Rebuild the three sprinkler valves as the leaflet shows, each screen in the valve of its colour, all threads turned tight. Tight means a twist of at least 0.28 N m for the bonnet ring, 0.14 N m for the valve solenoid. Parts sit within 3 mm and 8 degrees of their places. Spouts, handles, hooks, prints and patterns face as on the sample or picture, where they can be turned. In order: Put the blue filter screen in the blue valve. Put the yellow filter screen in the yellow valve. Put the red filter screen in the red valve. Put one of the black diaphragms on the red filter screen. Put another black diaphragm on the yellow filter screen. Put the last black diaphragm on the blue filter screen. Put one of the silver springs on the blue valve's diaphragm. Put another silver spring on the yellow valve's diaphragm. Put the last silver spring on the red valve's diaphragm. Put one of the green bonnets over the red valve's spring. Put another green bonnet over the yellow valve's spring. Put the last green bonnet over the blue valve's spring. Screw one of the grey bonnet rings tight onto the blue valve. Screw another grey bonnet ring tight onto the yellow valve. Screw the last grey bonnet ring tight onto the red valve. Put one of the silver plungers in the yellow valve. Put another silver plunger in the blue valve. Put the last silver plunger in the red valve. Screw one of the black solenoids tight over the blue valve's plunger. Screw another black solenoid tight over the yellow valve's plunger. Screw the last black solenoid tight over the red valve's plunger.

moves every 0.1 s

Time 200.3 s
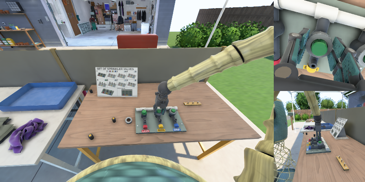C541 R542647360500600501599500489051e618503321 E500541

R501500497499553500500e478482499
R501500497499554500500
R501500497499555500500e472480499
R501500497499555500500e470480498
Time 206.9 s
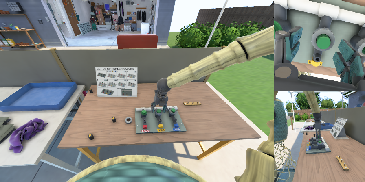C541 R538640359500600500600500504077e619502320 E500541

R455490494500457500500e482506518
R450495493500456500500e474508524
R448498493500457501500e471509526
R449499492500457501500e469510525
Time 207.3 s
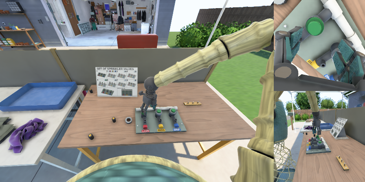C541 R521637357501600500581500558077e609505329 E500541

R449499492500457501500e468510524
R449502492500457501500e466515526
R449507493500457501500e464518527
R454517493500457501500e464524527
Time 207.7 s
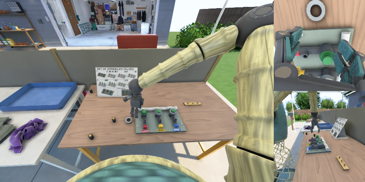C541 R495638353500600500521500598077e593511340 E500541

R463528494500457501500e468528526
R475532496500457501500e476531523
R487531498500457501500e488529518
R495524499500466501500e495523512
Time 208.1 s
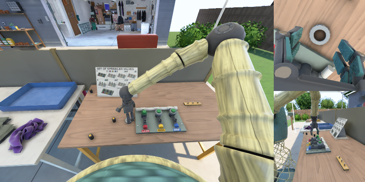C541 R484648351500600500464501593077e582523350 E500541

R498515499501484501500e498514507
R500507500
R500502500500500500500
hold
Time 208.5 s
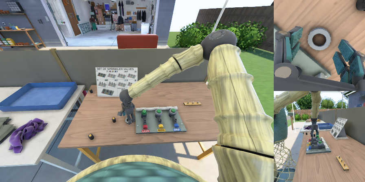C541 R483654351500600500444500583077e581527352 E500541

hold
hold
R500505500
R500510500
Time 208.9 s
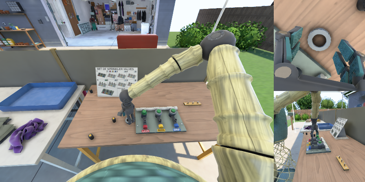C541 R483656351500600500444500583077e581527352 E500541

R500513500
R500513500501500500488
R500510500
R500506500
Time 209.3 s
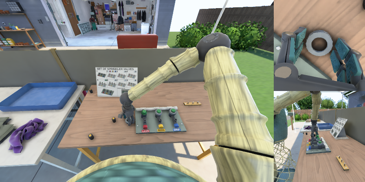C541 R483661351500600500444500583065e579530354 E500541

R500503500
hold
hold
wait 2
R500499500500500500482
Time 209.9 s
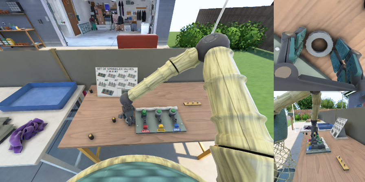C541 R483661351500600501444499583065e578530354 E500541

hold
R500500500
hold
hold
R500500500500500500494
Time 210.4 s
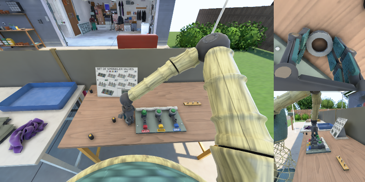C541 R483661351500600501444499583051e578530354 E500541

R500497500e502500499
R500490500e505496497
R501480500499490499500e509493495
R502471500499472499500e515491493
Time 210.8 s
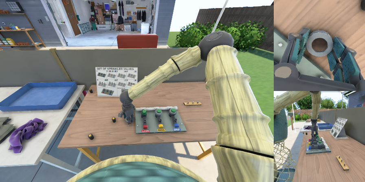C541 R483656351500600500439500579051e581528352 E500541

R507467501500459500500e524490490
R514465503500456500500e532492488
R522466504500455500500e538495486
R529471505499455500500e543499484
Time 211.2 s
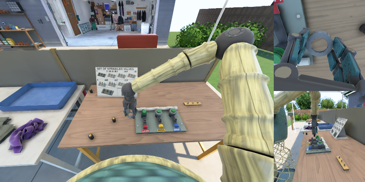C541 R489641352500600501404500527051e594524347 E500541

R533479506499455500500e544503483
R536485507500456499500e545506483
R537489507500457499500e544509483
R536494507500457500500e541512483
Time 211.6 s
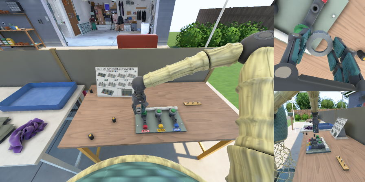C541 R505634355500600500408500461051e614527340 E500541

R533500506500456500500e535514485
R525507505500455499500e525516491
R515511503500462499500e514514497
R506510502500480499500e505510501
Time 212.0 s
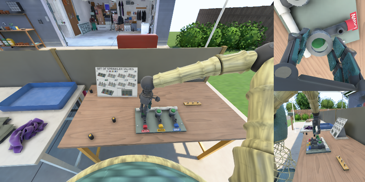C541 R516636357500600500449500414051e625534335 E500541

R502506501e501503501
hold
R500500500500500500500
hold
hold
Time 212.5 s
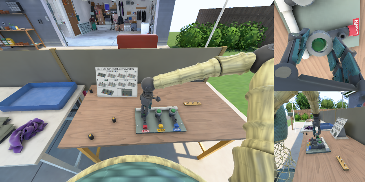C541 R516638357501600500453500412051e626535335 E500541

R499500500
R497502501
R496503502500500501500
R496503502
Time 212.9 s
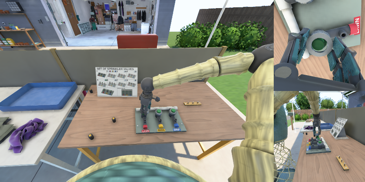C541 R515638358500600500453500412051e625535336 E500541

R496503502
R495503502
R496503502
R497504501
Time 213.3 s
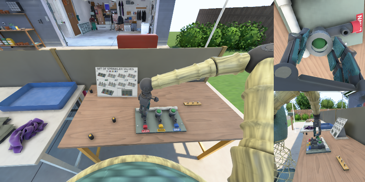C541 R514640359500600500453500412051e623536338 E500541

R498504501
R499505500
R500505500
R500505500
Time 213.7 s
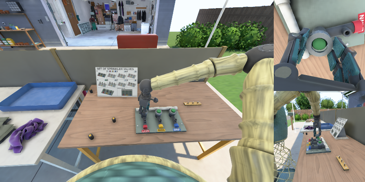C541 R513642359500600500453500412051e622536339 E500541

R500505500
R500506500
R500506500
R500505500
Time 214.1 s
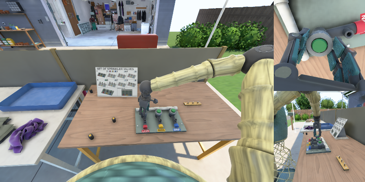C541 R513644359500600500453500412051e622537339 E500541

R500504500
hold
R500500500
hold
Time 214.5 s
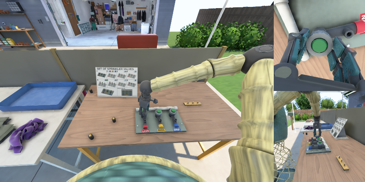C541 R513644359500600500453500412051e622537339 E500541

hold
hold
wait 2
R500500500500521500500
R500501500500543500500e496494500
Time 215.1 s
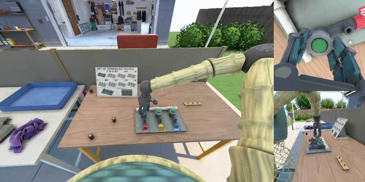C541 R513644359500600500435500424051e621536339 E500541

R500501500500551499500e495495501
R500501499500551500500
R500501499500551500500e496492499
R500501499500551500500
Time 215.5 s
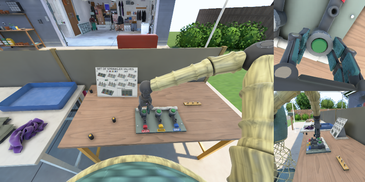C541 R513644359500600500400500492051e620533339 E500541

R500501499500551500500e496494500
R500501499499551500500
R500501499499551500500e495493500
R499501499500552500500
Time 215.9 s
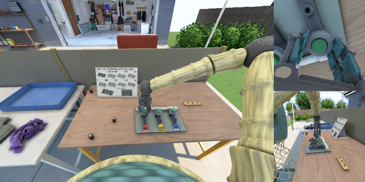C541 R513645359500600500423500564051e618530339 E500541

R499501499500552500500e494491499
R499502500500551500500e494494500
R499502500500551500500
R499501500499551500500e493489499
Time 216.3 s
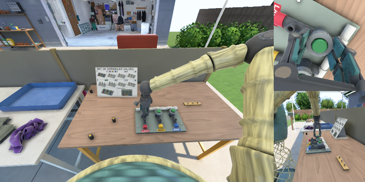C541 R513645359500600500490500600051e615525338 E500541

R499501500500546500500e495492499
R499501500500533500500
R499501500499521500500
R499501500500517500500
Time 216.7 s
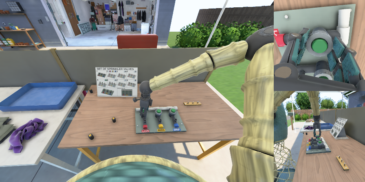C541 R513645359500600500535500594051e613522338 E500541

R499501500500517500500e498500501
R499501500500517500500
R499501500500519501500
R499501500500531500500
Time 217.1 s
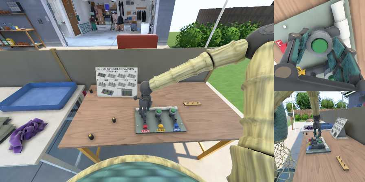C541 R513645359500600500562500579051e611521338 E500541

R499502501500544500500e492490499
R499502501500550501500
R500501501500551501500e490487497
R500501501499551500500e490488498
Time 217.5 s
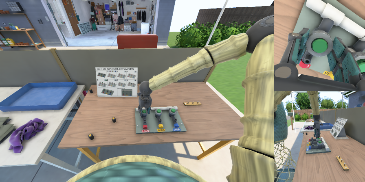C541 R513645359500600500599500516051e607515337 E500541

R500501501500552500500e489488498
R500501501500553501500
R500501501500552500500e484483496
R500501501500537500500
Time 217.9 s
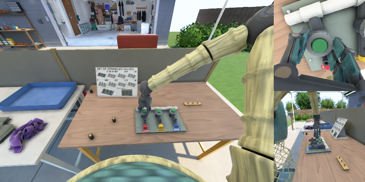C541 R513645359500600500583500444051e601508335 E500541

R500501501500516500500
hold
hold
R500500500500500500500
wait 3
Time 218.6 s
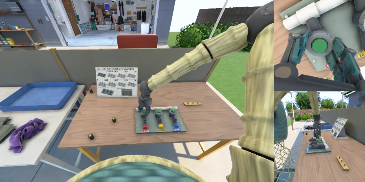C541 R513645359500600500578500438051e599507335 E500541

R500501500500498500510
R500501500500492500500
R500501500500474500500e509510503
R500500500500456500500
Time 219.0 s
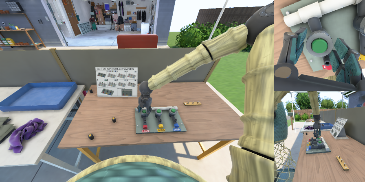C541 R513645359500600500588500453061e601509335 E500541

R501501500500449500500e516517504
R500500501500449501500e517518503
R500500500500449500500e514517503
R500500500501449500500
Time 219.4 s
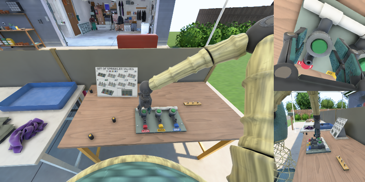C541 R513645359500600500598500519061e608516337 E500541

R499500500500449500500e511514503
R499500500500449500500
R500501500500449500500e511512502
R500500500500449500500e510514502
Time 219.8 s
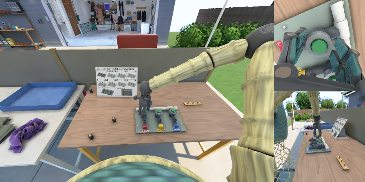C541 R513645359500600500557500582061e612521338 E500541

R500500500500449500500
R500500500500449500500e508511502
R500500499500449500500
R500500500500449500500e507511501
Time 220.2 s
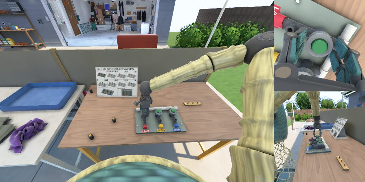C541 R513645359500600500474500597061e615526338 E500541

R500500500500449500500
R500501500500448500500e506510501
R499500500500448500500e506510502
R500500500500449500500
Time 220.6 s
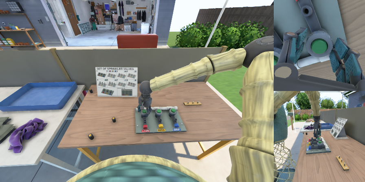C541 R513645359500600500413500550061e618531339 E500541

R500500500500450500500e505508501
R499500500500449500500
R500500500500449500500e504509501
R500500500500449500500
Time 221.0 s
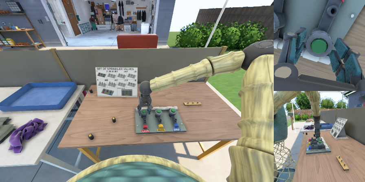C541 R513645359501600500403501475061e619534339 E500541

R500500500500449501500e505509500
R499500500500449501500e505509500
R500500500500451500500e503509501
R500500500500466500500
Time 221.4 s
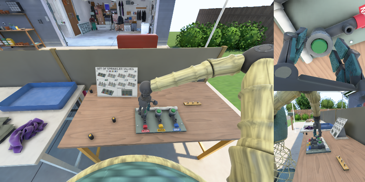C541 R513645359500600500447500415061e621537339 E500541

R500500500500487500486
R500500500500514500500
R500500500500538500500e496496500
R500500500500549500500
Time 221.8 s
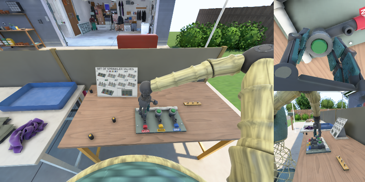C541 R513645359500600500442500418051e621537339 E500541

R500500500500550500500e497493499
R500500500500550499494e496494500
R500500500500550500500
R500500500500550500500e494493500
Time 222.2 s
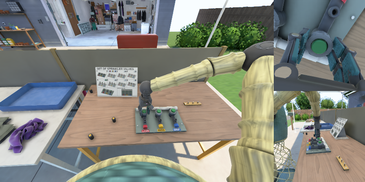C541 R513645359500600500401500490051e619533339 E500541

R500500500500550499500
R500500500500550500500e494494500
R500500500500550500500
R500500500499548500500e496492499
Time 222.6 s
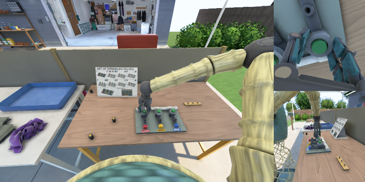C541 R513645359500600500421500561051e617530339 E500541

R500500500499537500500
R500500500500525500500e497497500
R500500500500519500500
R500500500499517500500
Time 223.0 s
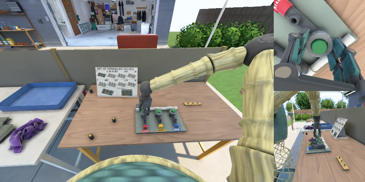C541 R513645359500600500455499589051e616528339 E500541

R500500500500517500500
R500500500500517500500e499499500
R500500500499525500500
R500500500499539500500e495493499
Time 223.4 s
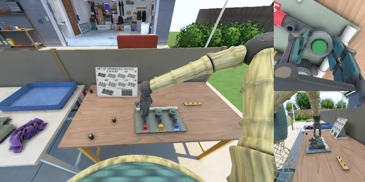C541 R513646359500600500484500599051e615526338 E500541

R500500500499549500500e493491499
R500500500499552500500e493490499
R500500500499552500500e491490499
R500500500499552500500e492489498
